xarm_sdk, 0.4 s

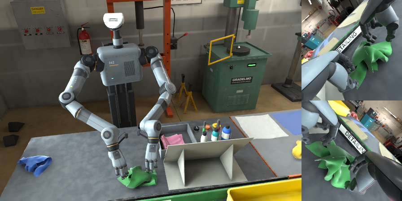R 682 -146 869, 1 0 -100, 99 13 1, 32, tips 17 22 123, 26 71 124, 6 71 124, -13 40 67. L 691 6 868, 0 0 -100, -92 38 0, 27, tips 17 -25 124, 25 -68 125, 6 -68 125, -13 -40 67. Base. Camera 1518 -219 1782, -83 24 -50, 30 95 -4
right.set_servo_cartesian([682.2, -146.1, 869.0, 179.7, 0.0, 97.6])
right.set_gripper_position(285)
right.move_thumb(17.0, 22.2, 123.1)
right.move_index(25.7, 70.6, 124.1)
right.move_middle(5.6, 71.1, 124.3)
right.move_ring(-13.1, 40.1, 66.6)
left.set_servo_cartesian([691.4, 6.3, 867.8, -179.9, 0.3, -112.4])
left.set_gripper_position(236)
left.move_thumb(17.1, -25.1, 123.8)
left.move_index(25.5, -68.4, 124.6)
left.move_middle(5.6, -68.2, 124.9)
left.move_ring(-13.1, -39.9, 67.1)
base.move(0.0, 0.0, 0.0)

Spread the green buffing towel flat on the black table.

right.set_servo_cartesian([682.8, -145.6, 867.1, 179.5, 0.0, 97.6])
right.set_gripper_position(282)
right.move_thumb(17.1, 22.2, 123.1)
right.move_index(25.6, 70.6, 124.1)
right.move_middle(5.6, 71.1, 124.2)
right.move_ring(-13.1, 40.2, 66.9)
left.set_servo_cartesian([691.3, 6.5, 866.6, -179.8, 0.3, -112.4])
left.set_gripper_position(229)
left.move_thumb(17.1, -26.2, 123.8)
left.move_index(25.5, -67.4, 124.6)
left.move_middle(5.6, -67.1, 125.0)
left.move_ring(-13.2, -40.0, 66.5)
